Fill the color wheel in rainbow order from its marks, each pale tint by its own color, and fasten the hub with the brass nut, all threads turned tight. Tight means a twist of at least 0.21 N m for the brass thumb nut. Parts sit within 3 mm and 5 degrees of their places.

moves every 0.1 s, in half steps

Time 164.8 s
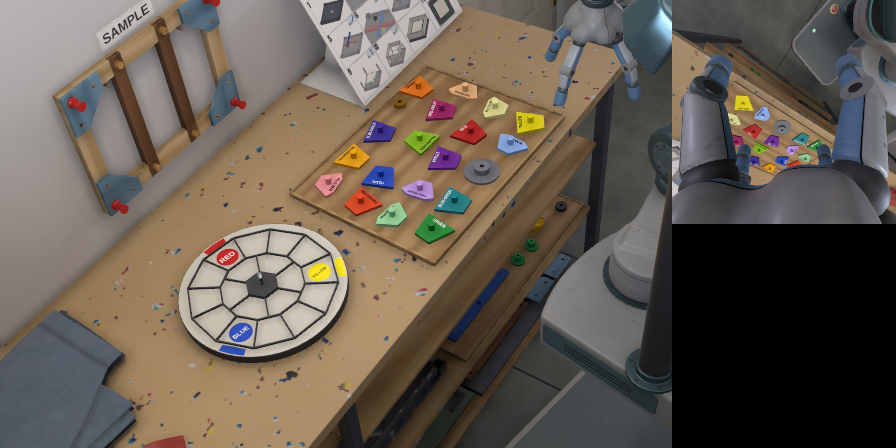C546 R582787602500600500427500431160t500407658i593500658m500593658r407500658e622731545

hold
R500494500
R500482500e500482500
R500466500e498464499
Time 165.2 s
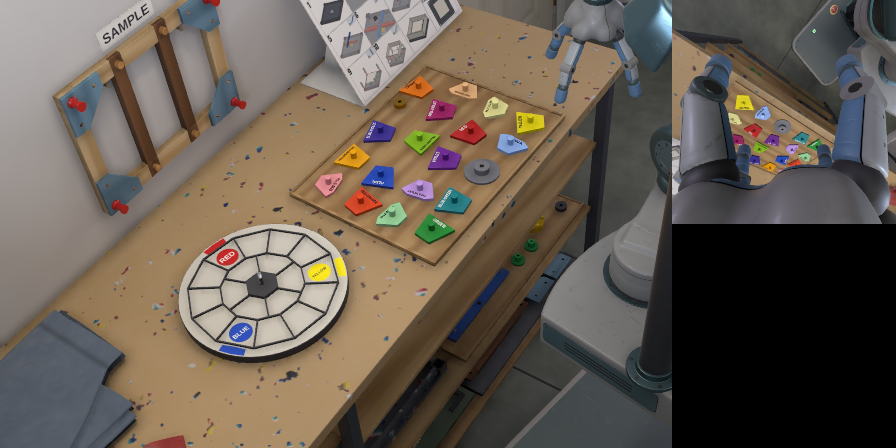C546 R582784602500600500427500431160t500407658i593500658m500593658r407500658e622730546

R498450499e504454501
R501442498e510452503
R502444501e508454502
R500450500e502454501
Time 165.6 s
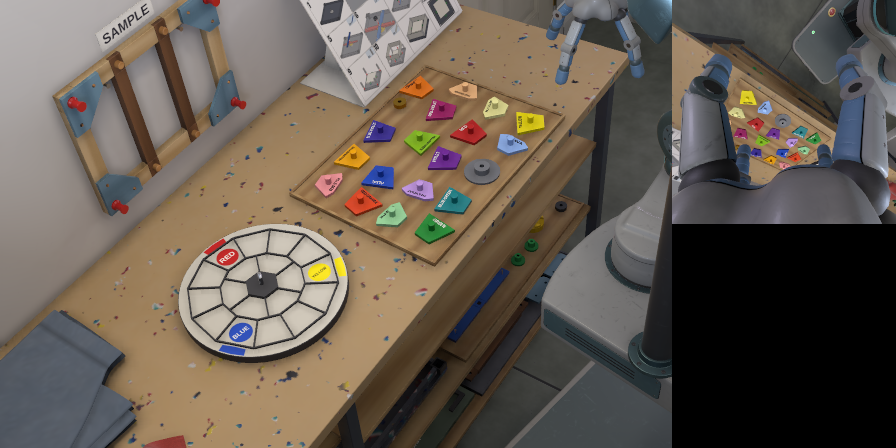C546 R582773602500600501427501431160t500407658i593500658m500593658r407500658e623719546

R498460499e492456498
R500474500e487466494
hold
R500500500
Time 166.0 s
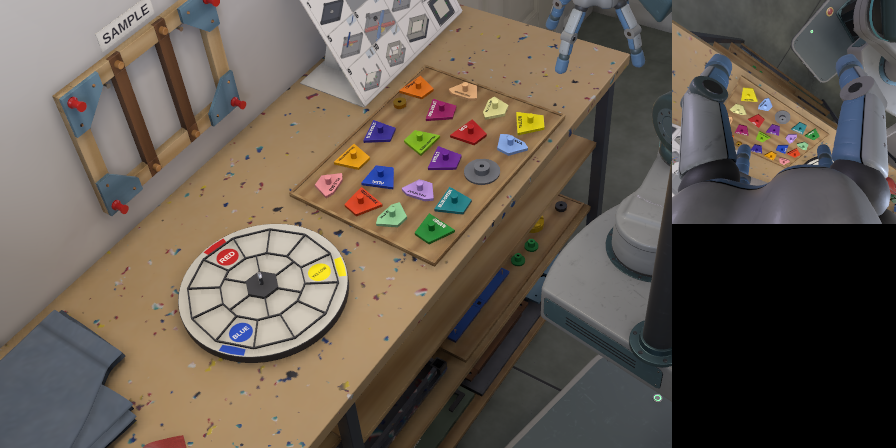C546 R582769602500600500427500431160t500407658i593500658m500593658r407500658e622712545

hold
hold
hold
B500500498
B500500490
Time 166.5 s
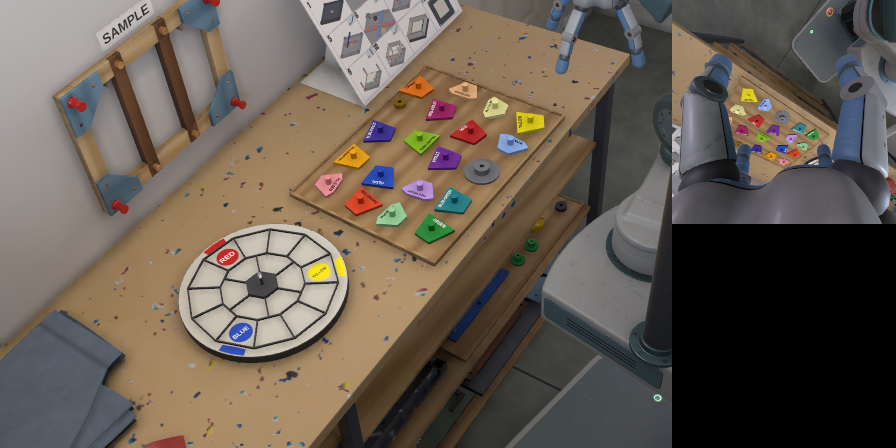C546 R582769602500600500427500431160t500407658i593500658m500593658r407500658e622713545

B500500479
B500500466
R502500501 B500500456
B500500447
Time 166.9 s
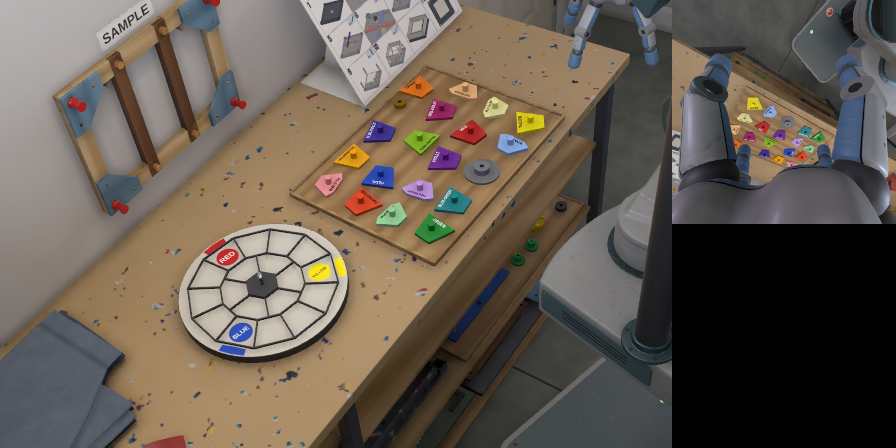C546 R591769604500600500421500438160t500407658i593500658m500593658r407500658e625713544

B500500439
B500500433
B500500428
B500500425
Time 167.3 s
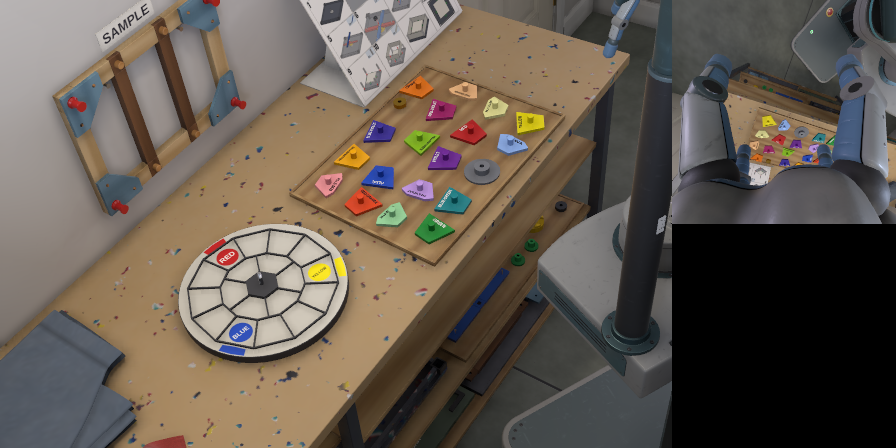C546 R611769605500600500410500455160t500407658i593500658m500593658r407500658e632713539

R502500501 B500500424
B500500424
B500500426
B500500431
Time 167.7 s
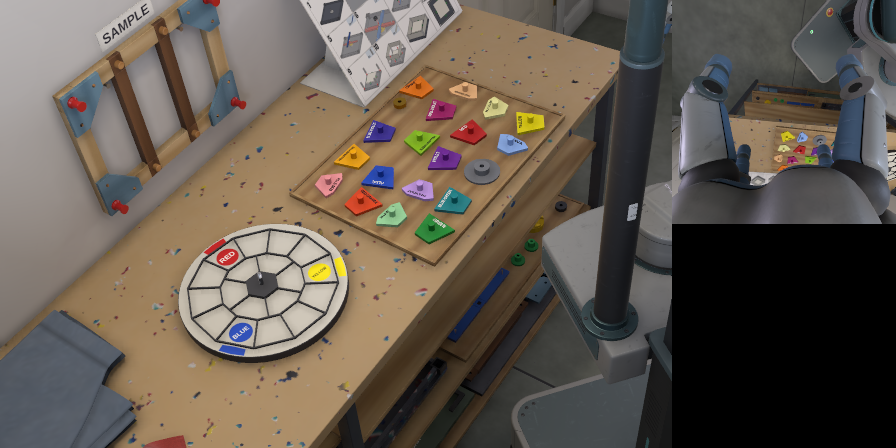C546 R633769601500600500403500477160t500407658i593500658m500593658r407500658e638713532

B500500437
R498500499 B500500444
B500500453
B500500463
